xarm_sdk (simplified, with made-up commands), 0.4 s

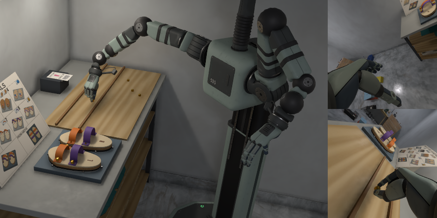R 425 -549 59, 0 1 -100, 79 62 1, 3, tips 12 28 105, 13 49 106, 5 37 57, -9 34 51. L 327 415 297, -1 -1 -100, -100 -1 1, 81, tips 13 10 103, 18 -89 104, 3 -90 105, -11 -90 102. Base. Camera 1247 1149 1051, -52 -71 -48, -83 55 9
right.set_servo_cartesian([425.4, -548.8, 58.7, 179.5, -0.3, 128.2])
right.set_gripper_position(27)
right.move_thumb(12.3, 28.2, 104.6)
right.move_index(13.1, 49.4, 106.2)
right.move_middle(5.2, 37.1, 57.4)
right.move_ring(-8.7, 34.3, 51.3)
left.set_servo_cartesian([327.0, 414.6, 297.4, 179.6, -0.5, -89.4])
left.set_gripper_position(850)
left.move_thumb(12.6, 10.3, 103.3)
left.move_index(17.7, -89.0, 104.3)
left.move_middle(3.4, -89.5, 105.3)
left.move_ring(-10.5, -90.1, 102.1)
base.move(0.0, 0.0, 0.0)

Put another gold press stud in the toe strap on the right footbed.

right.set_servo_cartesian([481.7, -478.6, 91.1, 179.7, 0.0, 108.2])
right.set_gripper_position(0)
right.move_thumb(13.5, 39.9, 100.8)
right.move_index(15.2, 36.8, 102.0)
right.move_middle(5.3, 37.3, 53.6)
right.move_ring(-8.7, 35.3, 48.2)
left.set_servo_cartesian([327.3, 414.9, 297.0, 179.6, -0.5, -89.4])
base.move(0.1, 0.2, 0.0)
